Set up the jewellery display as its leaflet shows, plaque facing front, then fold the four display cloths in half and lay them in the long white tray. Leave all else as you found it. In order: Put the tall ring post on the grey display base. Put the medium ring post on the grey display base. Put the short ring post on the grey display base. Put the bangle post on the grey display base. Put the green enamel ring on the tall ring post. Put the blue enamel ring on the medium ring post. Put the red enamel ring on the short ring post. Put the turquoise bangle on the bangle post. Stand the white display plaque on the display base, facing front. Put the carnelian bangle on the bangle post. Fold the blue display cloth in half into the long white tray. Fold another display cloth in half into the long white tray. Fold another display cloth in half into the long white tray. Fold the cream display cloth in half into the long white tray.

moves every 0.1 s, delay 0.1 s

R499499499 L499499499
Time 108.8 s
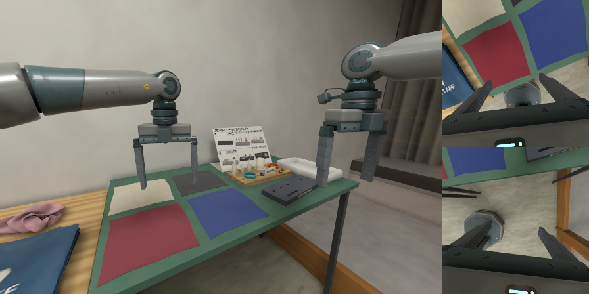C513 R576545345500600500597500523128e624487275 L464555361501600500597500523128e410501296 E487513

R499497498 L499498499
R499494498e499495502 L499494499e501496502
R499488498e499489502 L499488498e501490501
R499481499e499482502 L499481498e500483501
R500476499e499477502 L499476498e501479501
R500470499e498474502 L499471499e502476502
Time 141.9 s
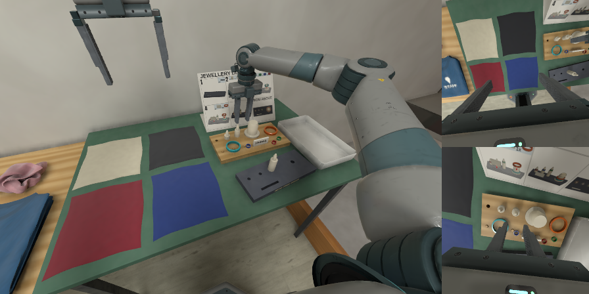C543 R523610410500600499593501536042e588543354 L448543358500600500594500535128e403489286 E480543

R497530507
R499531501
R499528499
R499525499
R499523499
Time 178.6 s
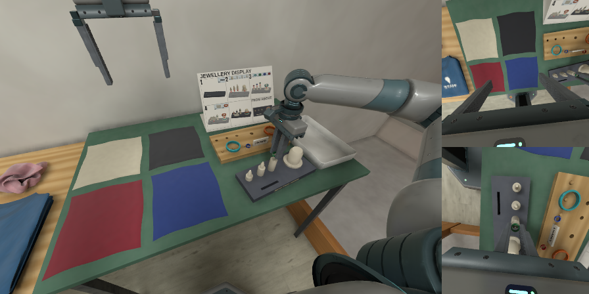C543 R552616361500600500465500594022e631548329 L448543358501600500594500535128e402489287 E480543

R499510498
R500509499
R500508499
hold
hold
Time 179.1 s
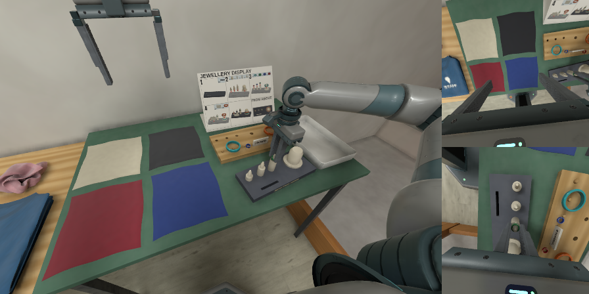C543 R552620361500600500465500594022e631550329 L448543358501600500594500535128e402489287 E480543

hold
R499499498
hold
R499499498500500500511
hold
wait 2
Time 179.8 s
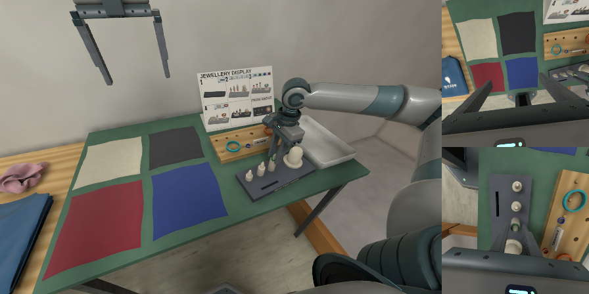C543 R552621360500600500465500594033e631550329 L448543358501600500594500535128e402489287 E480543

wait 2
R500494499
R500487499
R499477499
R498469501e495486503
R493469509
R487474520
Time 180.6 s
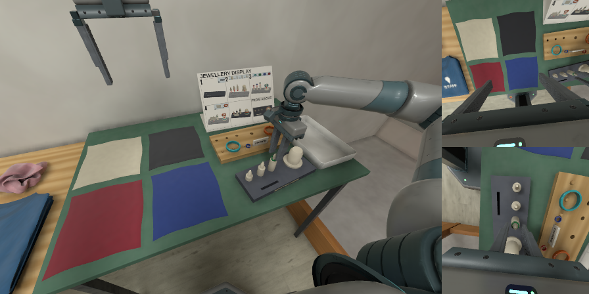C543 R552613361500600500465500594033e630546329 L448543358501600500594500535128e402489287 E480543

R480487533
R475498543
R472506548
R471508549
R471509548e460501528
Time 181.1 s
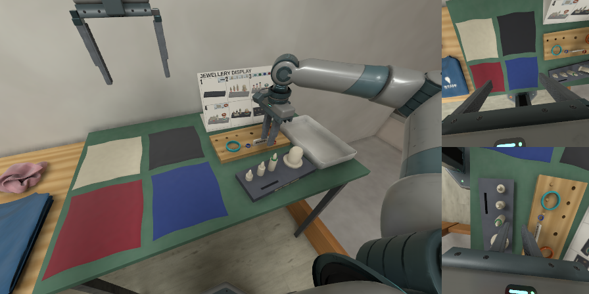C543 R544609375500600499465500594033e621544337 L448542358501600500594500535128e403489287 E480543

R473510545e460502526
R478515536e467503520
R484521525
R491526514
R496528506
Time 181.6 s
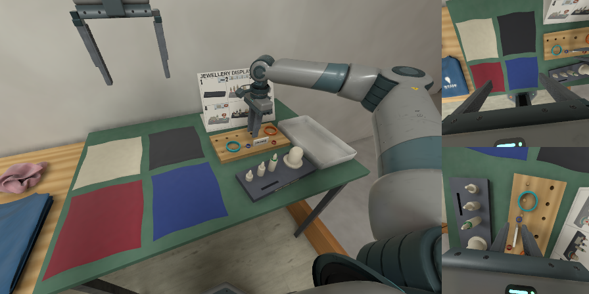C543 R534615393500600499465501594033e606545347 L448543358501600500594500535128e403489286 E480543

R499529501
R500528499
R500524499
R499519499
R499516499
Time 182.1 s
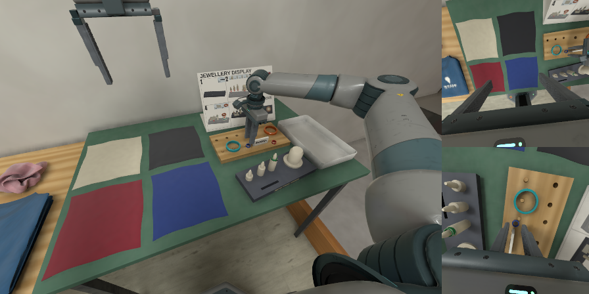C543 R533627395500600500465500594033e604551348 L448542358501600500594500535128e403489286 E480543

R499514499
R500513499
R500511499
R500507499
hold
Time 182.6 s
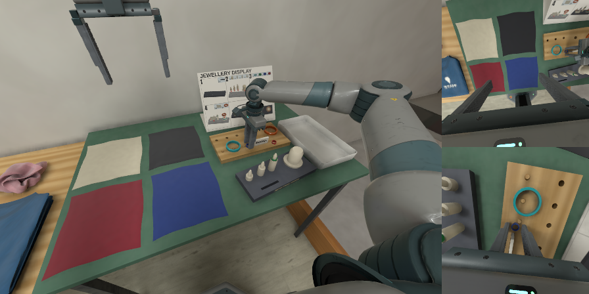C543 R533634395500600500465500594033e604555349 L448542358501600500594500535128e403489286 E480543

hold
hold
R499498498500500500497
hold
R499498499500500500497
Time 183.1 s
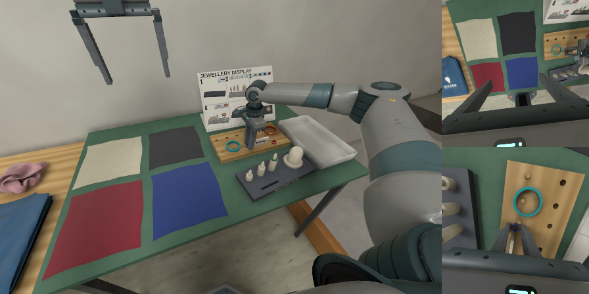C543 R533635395500600500465500594030e604555349 L448542358501600500594500535128e403489287 E480543

hold
R500499499500500500497
hold
R500499498500500500497
hold
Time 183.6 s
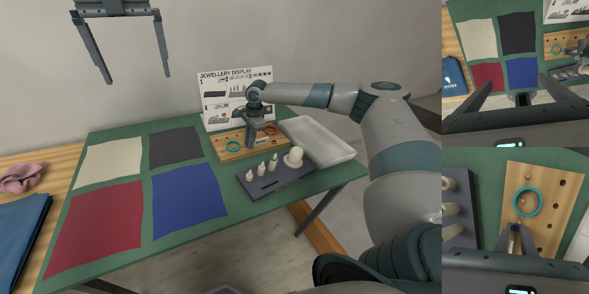C543 R533635395500600500465500594023e604555349 L448542358501600500594500535128e403489286 E480543

R499499498500500499497
hold
hold
hold
R499493498
R499487498
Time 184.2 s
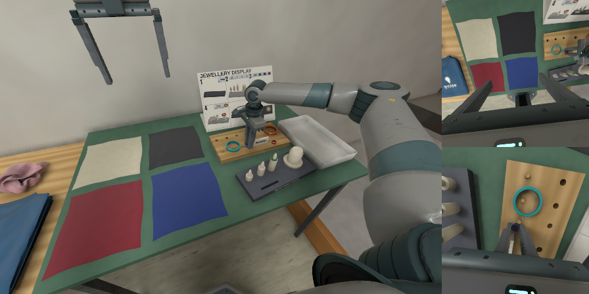C543 R533635395501600500465500594022e603555349 L448542358501600500594500535128e403489286 E480543

R499477498e501489499
R500470499e501486499
R500465499e499483500
R500463497
R501461488
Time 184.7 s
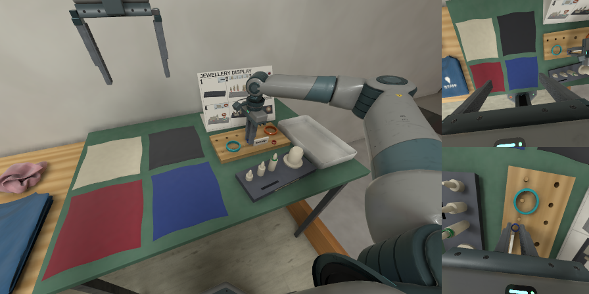C543 R533626395500600500465500594022e604550348 L448542358501600500594500535128e403489287 E480543

R503461477
R506470461
R508479449
R510489441e527496483
R511491439e527495482
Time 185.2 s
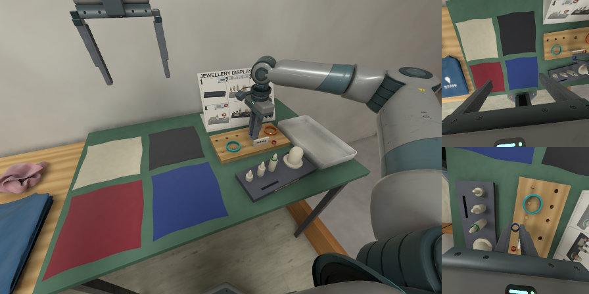C543 R535612381500600501465500594022e613545343 L448543358501600499594500535128e403489287 E480543

R511493440
R510493442
R508499451
R506506462
R503515477499500500500
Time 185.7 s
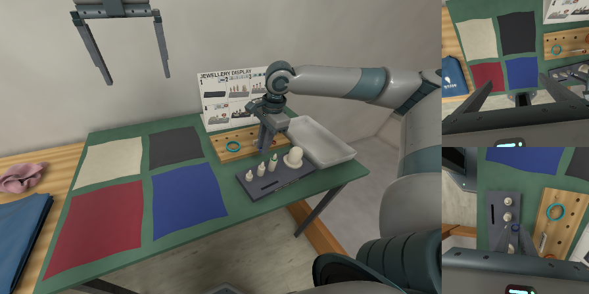C543 R539610360500600501465499594022e621544337 L448543358501600499594500535128e403489287 E480543

R501520489
R499520496
R499517499
R499514498
R500512499
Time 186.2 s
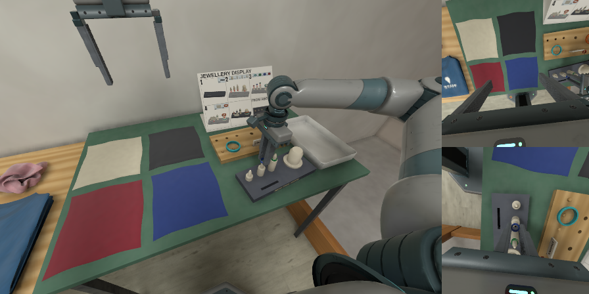C543 R540618354500600500465500594022e623548336 L448543358501600499594500535128e403489287 E480543

R500512498
R500512499
R499512499
R499510499
R499506498
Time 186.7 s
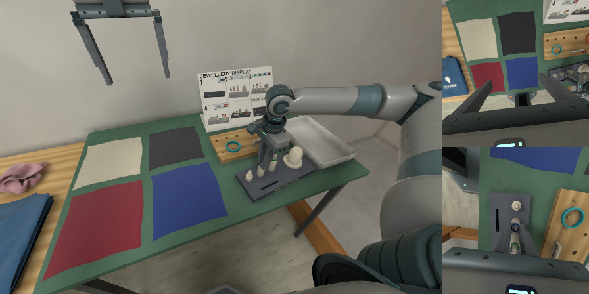C543 R540624354500600500465500594022e623551336 L448543358501600500594500535128e403489287 E480543

hold
R500500499
hold
hold
hold
R499499499500500500511
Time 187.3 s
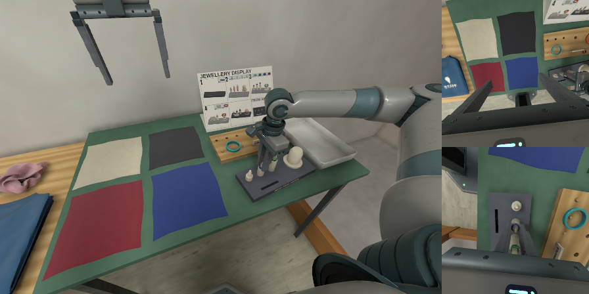C543 R540625354500600500465500594022e623551336 L448543358501600500594500535128e403489287 E480543

hold
hold
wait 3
R500493498
R500486498e499491500
R500474499
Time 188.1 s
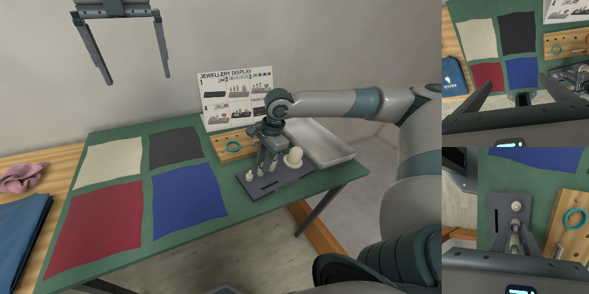C543 R540625354500600500465500594033e623551336 L448543358501600500594500535128e403489287 E480543

R500465499
R502458504
R506457511
R513471526
R521487540
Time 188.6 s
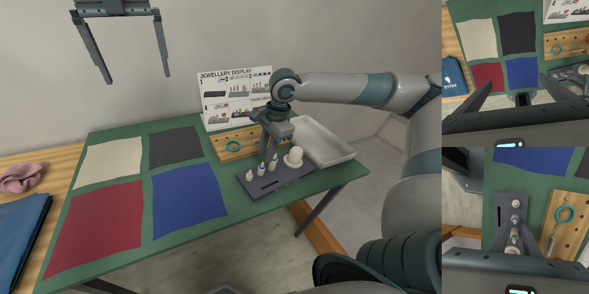C543 R541611356500600500465500594033e624545335 L448542358501600500594500535128e403489287 E480543

R526501550
R528506553e502503499
R528507554
R528506553
R528507553
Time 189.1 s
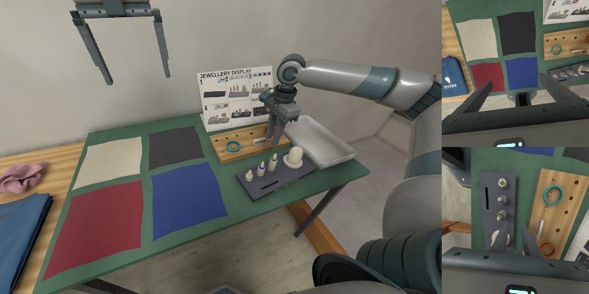C543 R553610378500600499465501594033e625546334 L448543358500600500594500535128e402489287 E480543

R528507552
R524511546
R520517537
R512524524
R507528513
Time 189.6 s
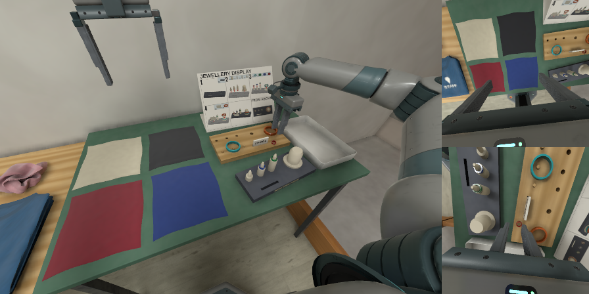C543 R563614397500600499465501594033e622548336 L448543358501600500594500535128e402489286 E480543

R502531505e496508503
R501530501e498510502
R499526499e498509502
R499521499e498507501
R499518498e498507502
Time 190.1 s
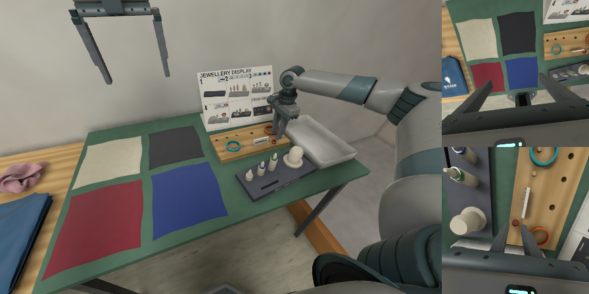C543 R565627401500600500465500594033e621552337 L448542358501600500594500535128e403489286 E480543

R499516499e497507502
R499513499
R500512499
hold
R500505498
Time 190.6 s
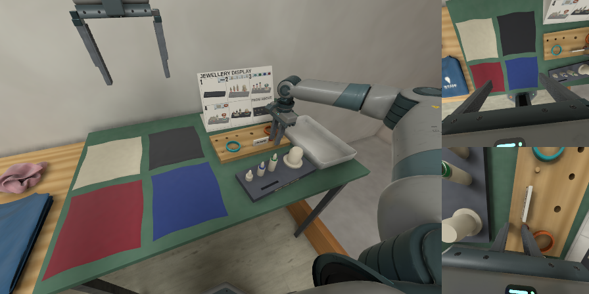C543 R565634401500600500465500594033e621554338 L448543358501600500594500535128e402489287 E480543

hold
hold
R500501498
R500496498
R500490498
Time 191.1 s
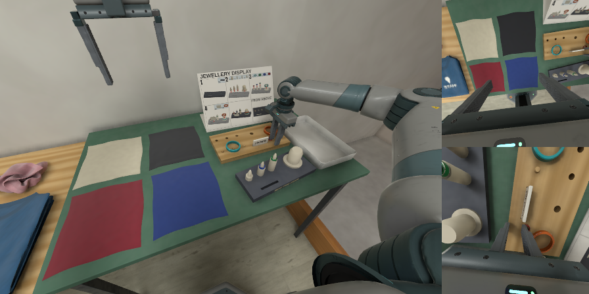C543 R565634402500600501465499594033e621554338 L448543358501600500594500535128e403489287 E480543

R500484499
R498483503
R495486507
R493491513
R493495515
